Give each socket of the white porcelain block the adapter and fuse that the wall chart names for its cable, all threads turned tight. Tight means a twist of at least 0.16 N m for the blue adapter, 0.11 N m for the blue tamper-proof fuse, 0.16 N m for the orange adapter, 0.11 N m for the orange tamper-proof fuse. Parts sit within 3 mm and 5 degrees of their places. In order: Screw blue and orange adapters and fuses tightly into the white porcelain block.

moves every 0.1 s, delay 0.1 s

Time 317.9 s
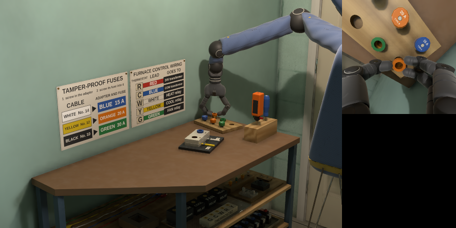C517 R554694877500600500402500518022t500475658i515520660m485519659e658570867

R496472484500484500500
R493478476501470500500
R492487470501457499500t500504499i500496499
R491494467500448499500t500505498m500496499e483482485
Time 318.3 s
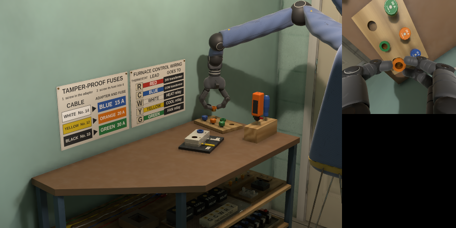C517 R552685868500600501403500477022t500475658i515519660m485519659e656561862

R490496466500446499500i500495499e482482484
R490497466500446500500i500495498e482482483
R491497466500447500500e483482483
R491497466500446500500e482483482
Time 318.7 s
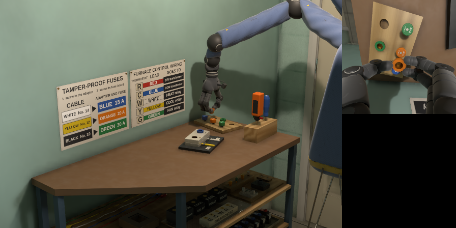C517 R547684852500600501459501409021t500475658i515519660m485519660e649551855

R490496466500446500500e482482480
R491497466500447500500e481483479
R491497465500446500500e481483478
R491497467500447500500e481483477
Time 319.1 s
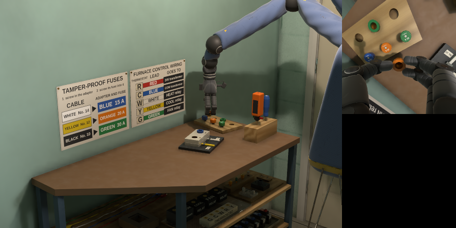C517 R543684838500600501537501407021t500475658i515519660m485519660e642542845

R491497466500446500500e480483474
R490496466500446500500e480483473
R490497466500446500500e480484472
R490497466500446500500e480484471
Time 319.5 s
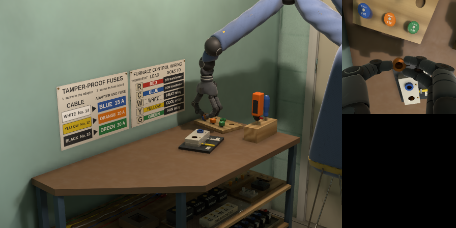C517 R539683824500600501593500463021t500475658i515519660m485519660e633533833

R491497466500446500500e480485469
R491496467500447500500e481485468
R491497465499446500500e481486466
R490497466500446500500
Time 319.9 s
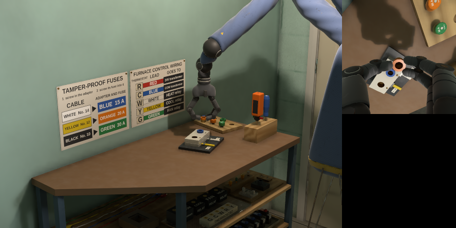C517 R535682812500600500595500531021t500475658i515519660m485519660e625526818

R490497466500446500500
R491497466500446500500
R491497466499446500500e483490460
R491497467500446500500e483490459
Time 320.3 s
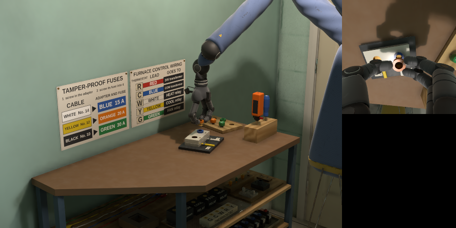C517 R531682798500600500543500590021t500475658i515519660m485519660e618519801

R491497467500446500500e485494465
R492497472500453500500e489500480
R494499479499463500500e494506498
R496498487499477500500e497507508
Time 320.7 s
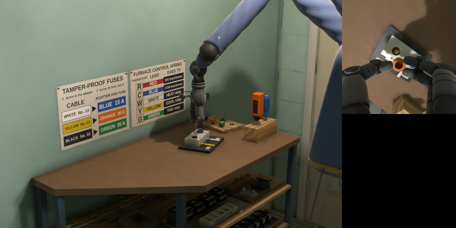C517 R527681786500600500471500596021t500475658i515519660m485519660e613518790

R499499494500490500500e498506508
Re499504504
Rt500503499i500497499m500497499
hold
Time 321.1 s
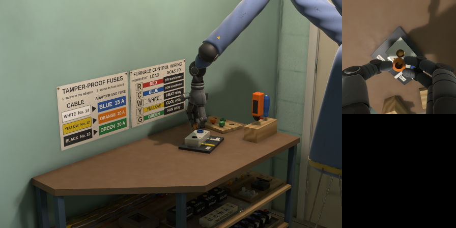C517 R527681785500600500466500594021t500475659i515519660m485519660e613518792

hold
R496508500e493514511
R492517500e489525520
R492521500e489529524
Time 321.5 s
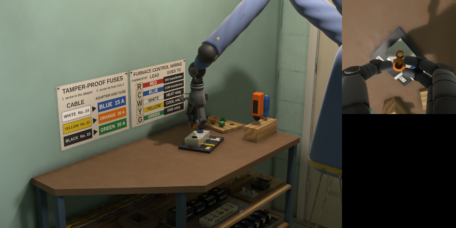C517 R526685785500600500467500594022t500475659i515519660m485519660e612523796

R495519500e491526522
R498514498e494521518
R500509498500500501500e496516513
R500504498e498509507
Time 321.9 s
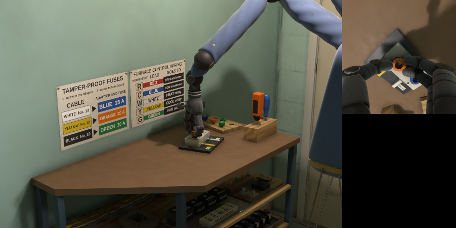C517 R524691785500600500467500594022t500474659i515519660m485518660e610531803

Re497506503
hold
Rt500505498
R500499499500501500500t500506497i500496498m500496498
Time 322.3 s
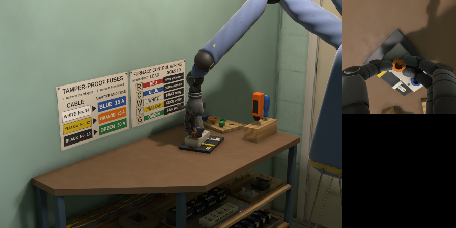C517 R524692785499600500467500594022t500474659i515519660m485518660e609532804

R500499499500508500500t500507497m500495498e501514516
R501500499500518500500e503527533
R501499499500531500500m500496498e504533538
R501499499500541500500m500495498
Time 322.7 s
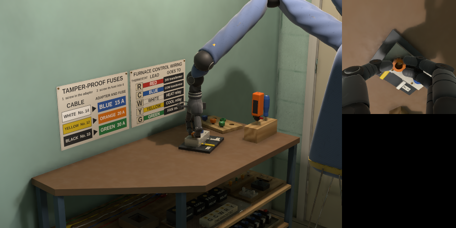C517 R524692785499600500492500600021t500475659i515518660m485518660e611540815

R501499499500548500500i500496499
R502499498500551499500
R502500498500552499500
R501500498500552500500e500522516
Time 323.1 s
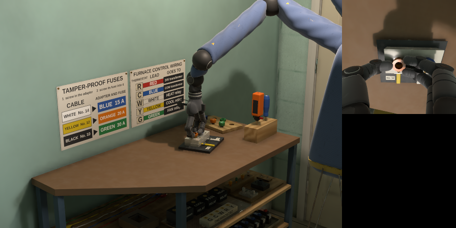C517 R524692785500600500568500573021t500475659i515518660m485518660e613549824

R502500498500551500500
R502499497500551500500
R501499497500552500500
R501500497500552500500e499522511
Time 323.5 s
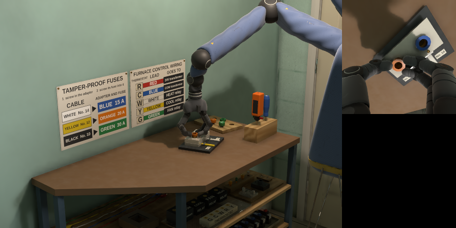C517 R524692785500600500599500515021t500474659i515518660m485518659e613558831

R501499497500551500500
R501499497500548500500e498516506
R501500497500544500500e498511503
R501499497500543500500
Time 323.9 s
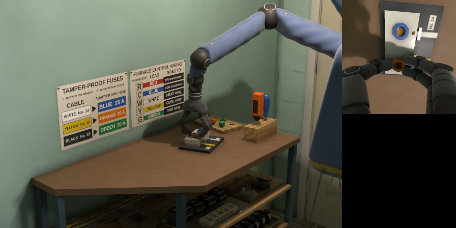C517 R524692785500600500580500440021t500474659i515518660m485518660e614564834

R500499497500546500500
R500500497500550500500e498520506
R500500497500550500500
R500499497500549500500
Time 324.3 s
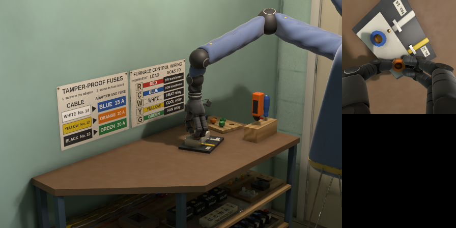C517 R524692785500600500520500402021t500474659i515518660m485518660e614571837

R500499497500549500500e498519505
R500499498500550500500
R499499498500549500500
R500499498500549500500e498517503
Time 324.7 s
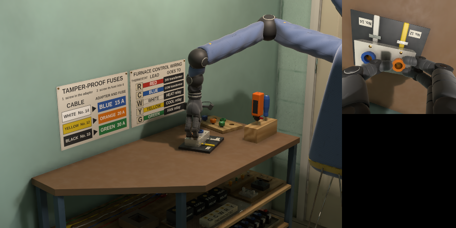C517 R524692785500600500457500410021t500474659i515518660m485518660e614579840

R500499498500549500500
R500499498500549500500
R500499499500549500500e499514502
R500499499500548500500e499505500
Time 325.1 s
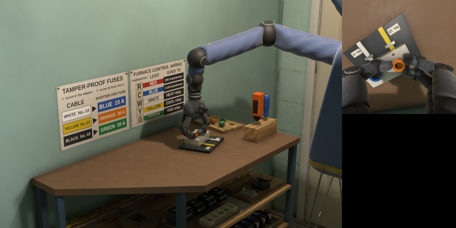C517 R524692785500600500407500462021t500475659i515518660m485518660e614585841

R500499499500545500500e499501499
R500499499500542500500e499496498
R500499499500536500500e499487496
R500498499501527500500e498483494
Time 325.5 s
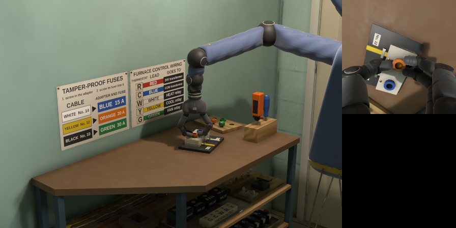C517 R524692785500600500403500523021t500475659i515518660m485518660e614582840

R500499499500514500500e499488496
R500499499500505500500
Ri500497499m500496498
Rm500495498
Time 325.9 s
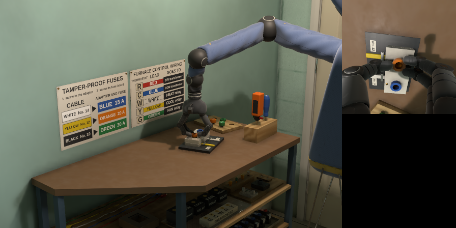C517 R524692785500600500407500536021t500475659i515518660m485518660e614578839

Rt500504498i500498500m500497499
R500499499500499500500t500501500i500499500m500499500e500497499
R500499499500498500500t500499500i500501500m500501500e500491497
R500499498500497500500t500498500i500502500m500502500e499490496
R501499498500493500500t500497500i500504500m500504500e499490496
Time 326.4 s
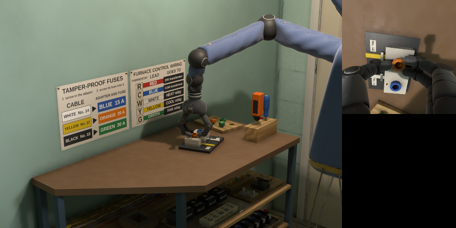C517 R524692785500600500406500534024t500473659i515520661m485519660e614574838

R501498498500482500500t500496500i500506500m500506500
R501497498500470500500t500496500i500508500m500508500
R501496498500460500500t500500499m500505500e499485493
R501497499500454500500i500503500m500503500e499481491
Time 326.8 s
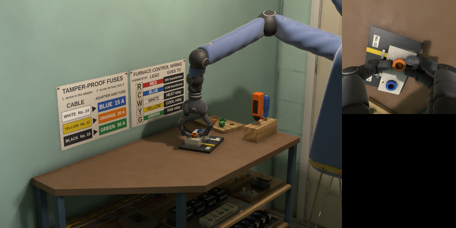C517 R524692785500600500400500502034t500469659i515526661m485526660e614569836

R500497499500453500500t500502500
R500497500500455500500
R500498500500455500500e499494496
R500498499500452500500
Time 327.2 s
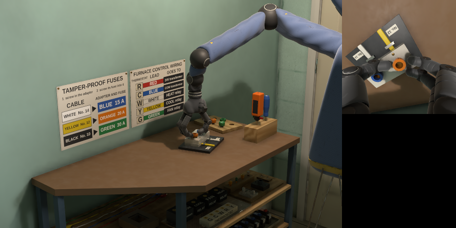C517 R524691785500600500427500432034t500471659i515528661m485527660e614562833

R500499498500449500500
R499499498501449500500e497482487
R499499498500449500500
R499498499500448500500e497481485
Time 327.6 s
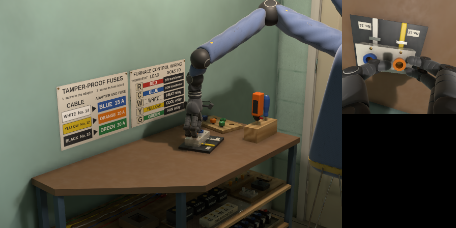C517 R524691785500600500495500400034t500471659i515528661m485527660e613555828

R500498499500449500500
R500498499500449501500e497481484
R500499499500448501500
R499498498500448500500
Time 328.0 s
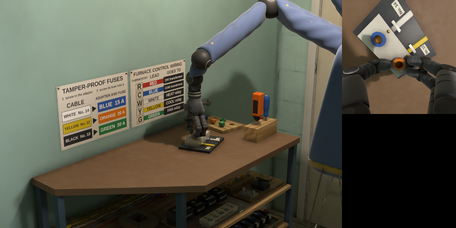C517 R524691785500600500558500418034t500471659i515528661m485527660e612546821

R500499498500448500500e495483479
R500499498500448500500
R500498498500447501500
R500498498500446501500e495484477
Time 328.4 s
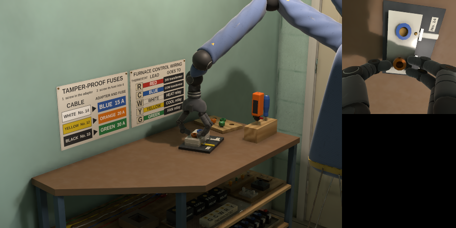C517 R524691785500600500599500483034t500471659i515528661m485527660e611538812

R500498498500446500500
R500499498501446500500
R500499498500447500500
R501498499500446500500e494486473
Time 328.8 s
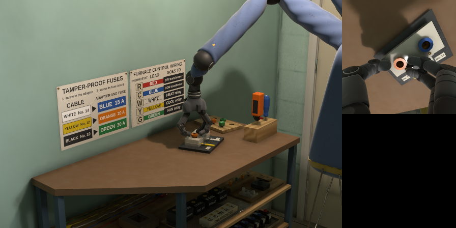C517 R524691784500600500574500567034t500471659i515528661m485527660e609530801

R501498499500446500500
R501498498500449500500
R501499498500451500500
R501499499500458500500e498501497
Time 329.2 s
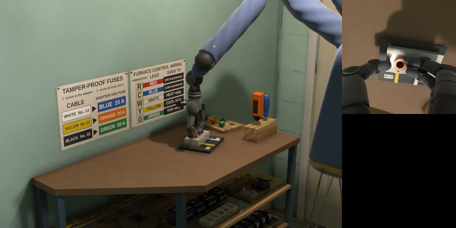C517 R524691784500600500515500599034t500471659i515528661m485527660e607525789

R501499499500467500500e501508514
R500499501499479500500e502508516
R500500500500491500500
hold
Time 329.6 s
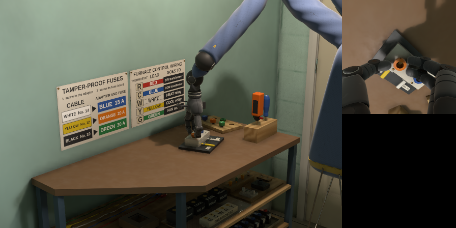C517 R524691785500600500473500596034t500471659i515528661m485527660e607526792

hold
hold
hold
Rt500505500i500494500m500495500e500506509
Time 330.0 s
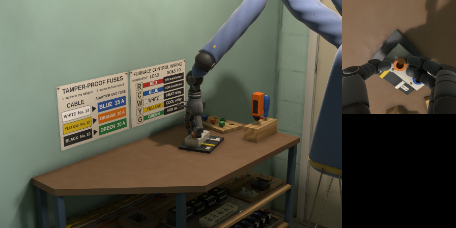C517 R524691784500600500473500596034t500471659i515528661m485527660e607526792

R501500499
R501500499500501500500m500495500e500508513
Rt500503500i500494500m500495500e500509514
R500499499500502500500i500494500m500495500
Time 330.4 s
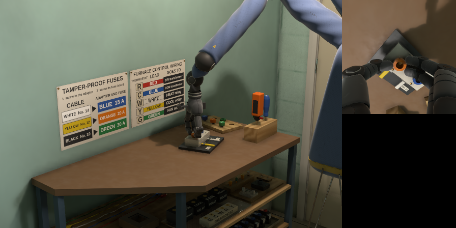C517 R524692784500600500474500596024t500476659i515522661m485523660e608528797

R501499499500504500500t500503500i500499500m500500499e500509512
R501499498500508500500t500501498i500498498m500498498e500510513
R500500498500513500500t500506496i500493496m500493497
R500499499500523500500t500511493i500488494m500489495
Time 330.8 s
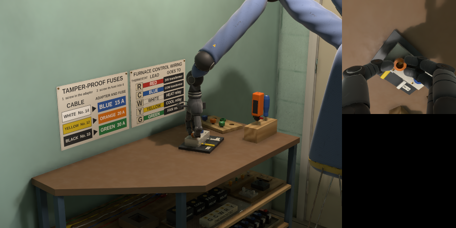C517 R524692784500600500485500599022t500477658i515521661m485522660e609531802

R500499499500533500500t500512494i500488494m500488495
R500499498500543500500t500513493i500486493m500487494
R500499498500550500500t500513494
R500500498500554500500e501521523
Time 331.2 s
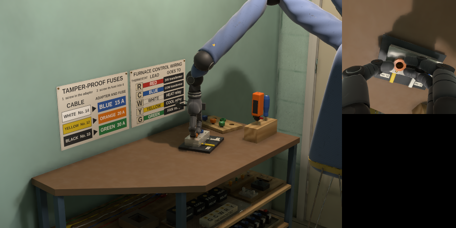C517 R524692785500600500534500594020t500478658i515520661m485521660e610537811

R501500498500555500500
R501500498500553500500
R501500498500553500500
R501500498500552500500e500522517
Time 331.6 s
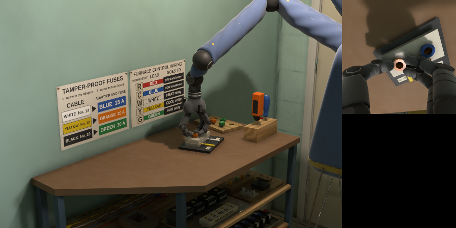C517 R524691785499600500591501541020t500478658i515520661m485521660e612545821

R501500498500552500500
R501500498500552499500
R501500498500552499500e500524515
R501500498500552500500
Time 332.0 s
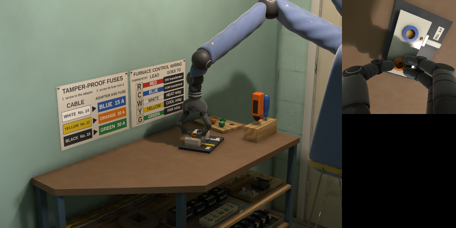C517 R524692785500600500590500457020t500477658i515520661m485521660e613554827

R501500498500552500500e500523513
R501500498500552500500
R501500497500552500500
R501500497500552500500e499523510
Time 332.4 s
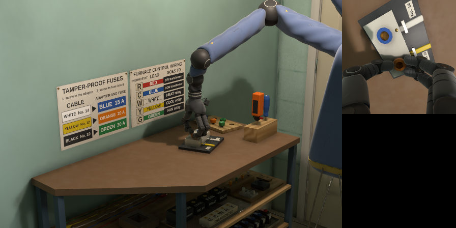C517 R524692785499600500544501410020t500477658i515520661m485521660e614563833

R501500497499551500500
R501500497499551500500e499521508
R501500498500550500500
R501500497500549500500
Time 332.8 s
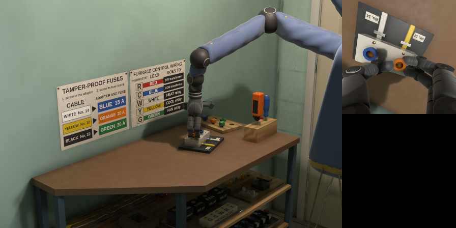C517 R524692785499600500462500408020t500478658i515520661m485521660e614570837

R501500497500550500500e499520506
R501500497499550500500
R501500497499549500500
R501500498500550500500e499517504
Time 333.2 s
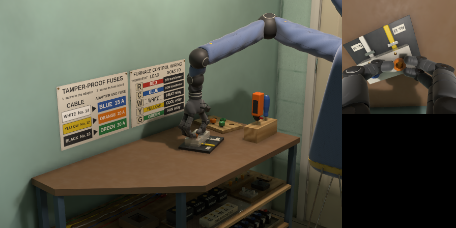C517 R525692785499600500414499449020t500478658i515520661m485521660e615578840

R500500498500549500500
R500500498500543500500e498506500
R500500498500535500500e499489496
R501500498500522500500e498485494
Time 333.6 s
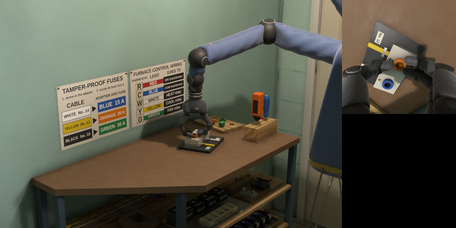C517 R524692785499600500402499519020t500478658i515520661m485521661e614579840

R501500498500510500500
hold
hold
R500499499
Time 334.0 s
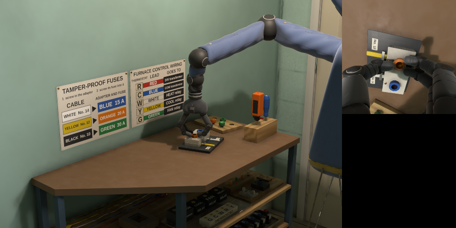C517 R524692785499600500404499528020t500478658i515520661m485521661e614577839

hold
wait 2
Rt500510496i500489494m500489495e499497498
R501499499500498500500t500504498i500495498m500496498e499491496
R501499499500496500500t500499500i500501500m500501500e499488495
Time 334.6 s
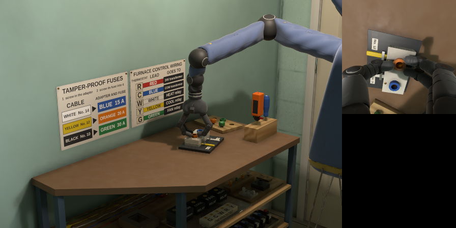C517 R524692785500600500404500527020t500478658i515520661m485521661e614574838

R501499499500493500500t500498500i500502500m500502500e499491496
R501499499500483500500t500496500i500504500m500504500
R500499499500471500500t500495500i500504500m500505500e498490494
R500499499500460500500t500495500i500507499m500505500
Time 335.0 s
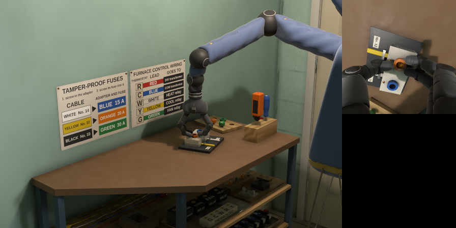C517 R525692785500600500400500502027t500474658i515524661m485524661e614569836

R500499499500453500500t500497500i500505499e498484491
R500499499500453500500i500503499
R500499499500455500500i500500499e498493495
R500499499500456500500i500499500
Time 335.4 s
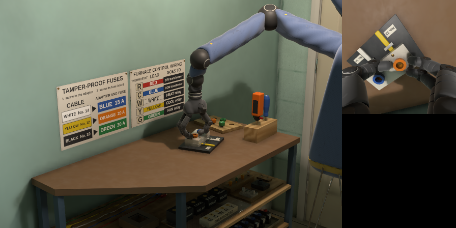C517 R525692785500600500417500445034t500471658i515528660m485528661e614563833

R499499499500454500500
R499499498500451500500e497484488
R499498498500449501500
R500498499501450501500
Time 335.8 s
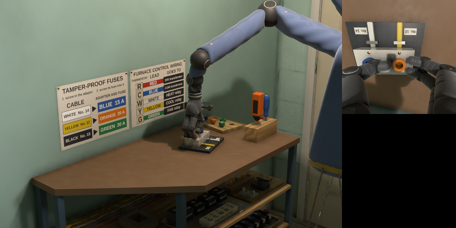C517 R524692785500600500472500404034t500471658i515527660m485528661e613556829

R500499500501449500500e496482485
R499499499500448500500
R499498498500447500500e496480482
R500499498500446500500
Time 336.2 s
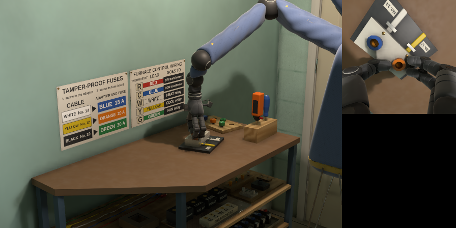C517 R524692785500600500547500412034t500471658i515527660m485528661e612548822

R500498498500447500500e496481480
R500498499500447500500
R500498498500448500500
R500499498500447501500e495484477
